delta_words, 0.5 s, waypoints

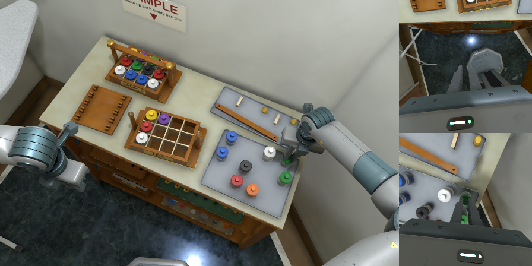R 348 1017 399, 0 100 0, 97 0 -24, 15. L -301 839 238, 0 100 0, 96 0 -29, 17. Base. Camera 1087, 3 90 43, 100 -3 0

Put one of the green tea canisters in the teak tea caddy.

R left 3 up 37 away 2 tipaway 0 close 14 L right 0 tipaway 0 B500500500
